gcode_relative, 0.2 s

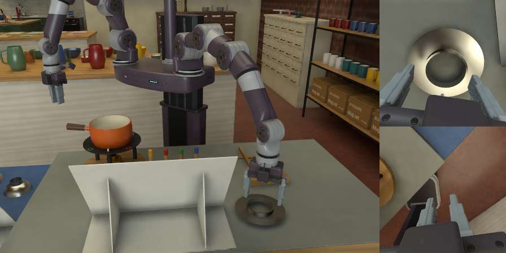R 387 -266 238, -1 0 -100, 10 -99 0, 25. L 299 641 63, 0 -1 -100, 19 -98 1, 94. Base. Camera 1108 936 645, -75 -54 -38, -58 82 -1

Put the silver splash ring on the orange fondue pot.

T2 G91 G1 X-2.4 Y-5.0 Z-14.1 A0.0 B0.0 C0.0 S94.0
